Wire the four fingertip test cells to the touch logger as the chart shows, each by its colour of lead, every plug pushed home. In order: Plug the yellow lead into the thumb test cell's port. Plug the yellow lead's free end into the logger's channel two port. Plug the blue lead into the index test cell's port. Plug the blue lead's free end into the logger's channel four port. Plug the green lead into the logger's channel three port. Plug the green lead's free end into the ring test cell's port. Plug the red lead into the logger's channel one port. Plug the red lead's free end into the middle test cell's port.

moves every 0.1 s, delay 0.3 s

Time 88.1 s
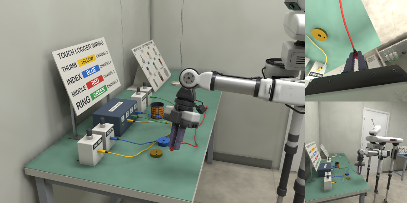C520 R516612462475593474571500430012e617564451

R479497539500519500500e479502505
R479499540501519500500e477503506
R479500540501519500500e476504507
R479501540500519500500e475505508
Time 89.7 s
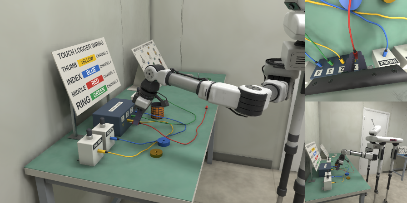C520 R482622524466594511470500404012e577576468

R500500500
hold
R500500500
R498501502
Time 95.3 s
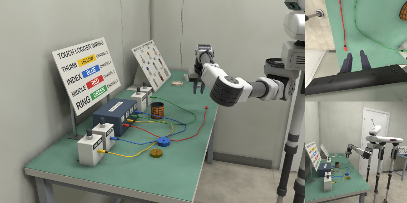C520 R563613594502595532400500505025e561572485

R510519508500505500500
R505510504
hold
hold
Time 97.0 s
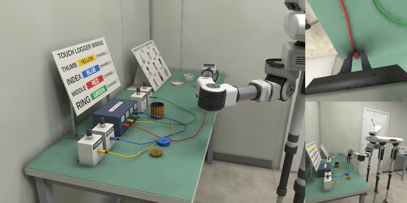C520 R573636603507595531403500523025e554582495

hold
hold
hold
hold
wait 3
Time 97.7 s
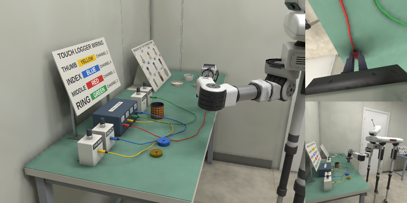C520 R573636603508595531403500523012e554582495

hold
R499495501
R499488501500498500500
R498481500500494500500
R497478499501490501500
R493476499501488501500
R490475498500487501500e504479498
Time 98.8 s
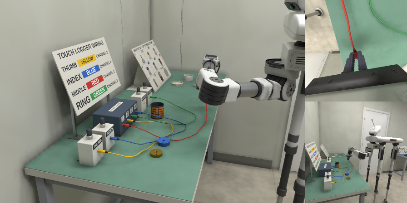C520 R568621603498594533400498499012e556572494

R493493499500495501500
hold
hold
hold
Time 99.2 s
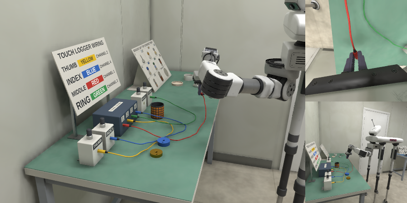C520 R563615602492594532401496486012e557568493

R492496499500496500500
R483491497500491500500
R474487495499486501500
R467486495499482502500e504483500
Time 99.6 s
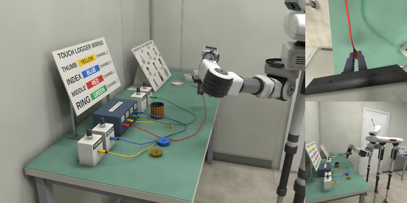C520 R561614601490594532402496481012e557567493

R463488494499481502500e504483501
R462492493499481502500e503487502
R462497493499482502500e501490504
R462500493499482502500e500491506
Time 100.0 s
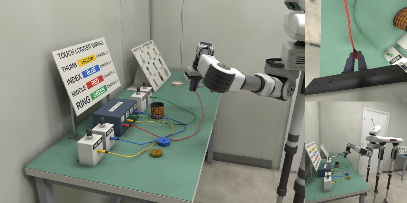C520 R549609600482594527409494460012e559561493

R461500493499481502500e499491507
R461501493499481502500e497494509
R461501493499481502500e496494511
R462501493499481502500e496493513
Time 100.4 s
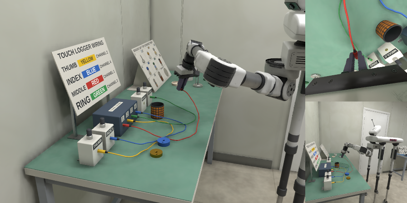C520 R529608596472594518426491433012e559558495

R463500492498481501500
R463501492498482501500
R464507493498482502500
R468514493498482502500
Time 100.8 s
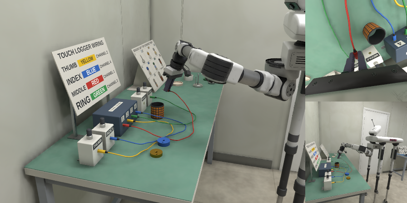C520 R513608594467594507448488415012e557555501

R478525495499487501500e492507513
R487534498500493500500e493512507
R494532499e495513502
R499525500
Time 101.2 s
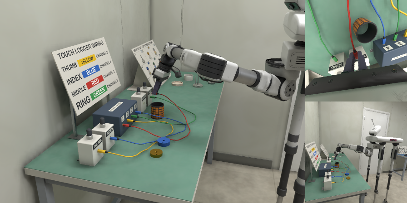C520 R501615591465594498468486406012e553557507

R501513500500500501500
hold
hold
hold
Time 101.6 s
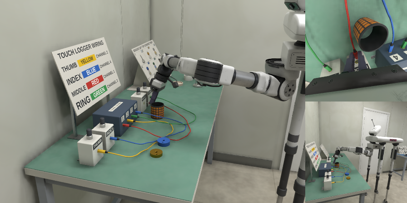C520 R500625591465593497470486406012e552562508

R498501502
R496502505
R495502505
R494501504
R494500503
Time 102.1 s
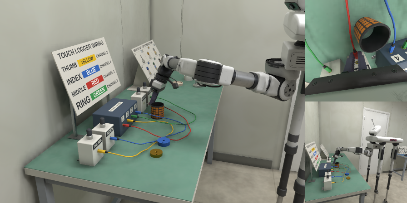C520 R499626593465593497470486406012e551562509

R494500503
R494500502
R493500502
R492500502
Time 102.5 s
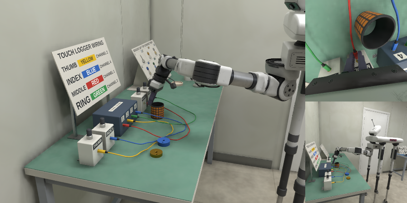C520 R496626594465593497470486406012e550563511

R490500503500500500500
R490500503
R489501503
R492501502
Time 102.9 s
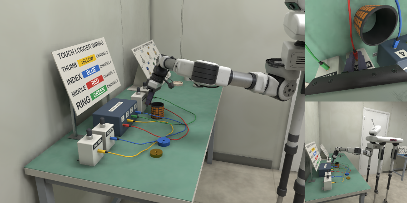C520 R494626594466594497470486406012e549564513

hold
R492501502
hold
R493501502
R497501501
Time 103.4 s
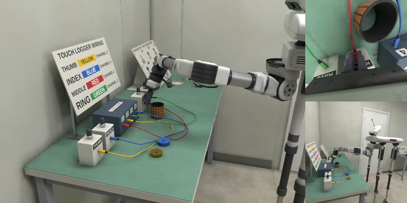C520 R493626595467594496470485406012e549564514

R501501499e502496496
R502501499
hold
hold
R502500500500500499515
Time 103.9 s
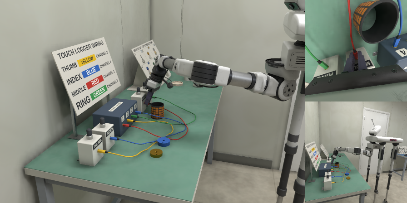C520 R493626595464593497470486406012e550563513

R502500499500500499513
hold
hold
hold
hold
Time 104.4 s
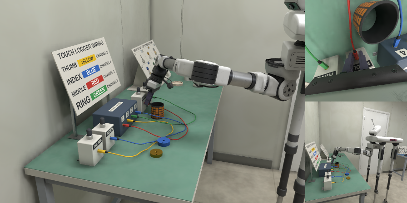C520 R494626594465594498470486406027e550564512

hold
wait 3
R504488501500500500526
R510475501
R518463499e508478496
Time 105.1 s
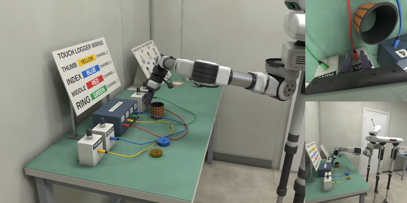C520 R494626594465594497470486406025e550564512

R524457497e509482491
R532459492e509491484
R537465487
R538470485
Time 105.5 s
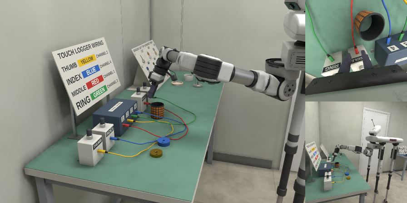C520 R503609594465594498470486406051e553557510

R536474486
R529481489e508497486
R520487491e502507491
R510494495e499508496
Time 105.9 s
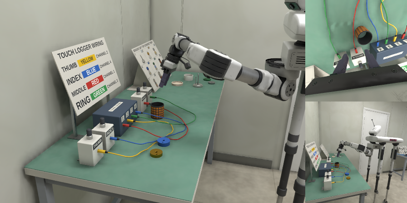C520 R517598588464593498470486406051e558552501

hold
hold
hold
hold
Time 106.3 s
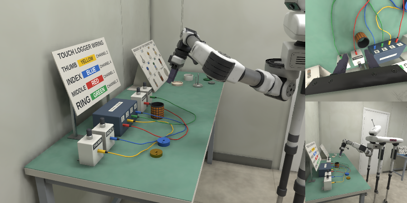C520 R522594586465594497470486406051e559554499

hold
hold
hold
hold
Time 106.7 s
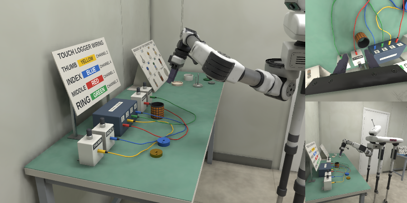C520 R522594586465594497470486406051e559554499

hold
hold
hold
hold
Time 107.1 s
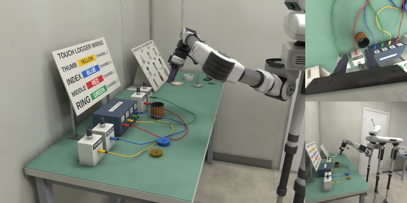C520 R522594586465594497470486406051e559554499

done
